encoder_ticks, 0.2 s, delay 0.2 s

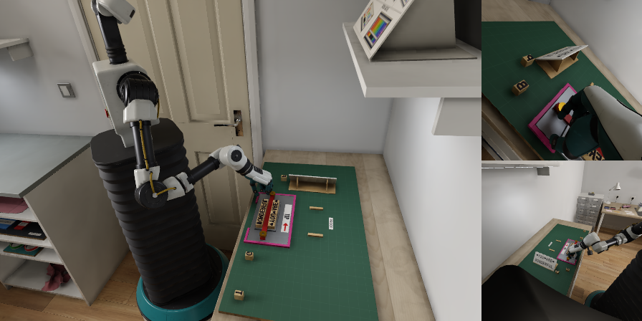R joints -19 27 120 2 -69 41, 353 -363 49, 1 0 -100, 90 -43 1, 15, tips 15 25 124, 16 67 125, 7 44 71, -10 40 64, -22 40 57. Torso joints 459. Base. Camera -99 -1197 789, 35 78 -52, 89 -45 -9
1837,2353,3413,2069,1259,2516,15,15,25,124,16,67,125,7,44,71,-10,40,64,-22,40,57,459,0,0,2048

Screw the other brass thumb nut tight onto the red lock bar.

1825,2399,3428,2117,1272,2505,24,15,23,124,13,81,126,6,44,74,-10,40,66,-21,40,59,459,0,0,2048
